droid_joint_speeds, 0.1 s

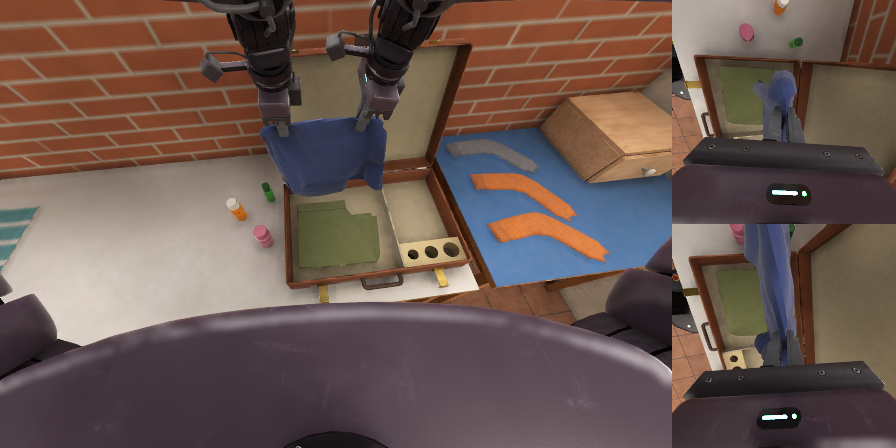R joints 130 27 -119 96 -59 27 -112, 553 -77 429, 21 21 -96, 97 6 23, 7. L joints 131 19 -118 94 -74 24 74, 543 91 427, 22 7 -97, 97 5 22, 6. Torso joints 839. Base. Camera 124 -7 751, 48 -2 -88, -4 -100 0

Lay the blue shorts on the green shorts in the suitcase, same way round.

[-0.01, -0.01, 0.00, -0.02, 0.00, 0.00, -0.01, 0.95, -0.01, 0.00, -0.01, -0.02, 0.00, 0.00, -0.01, 0.95, 0.000, 0.022, -0.066, -0.01]
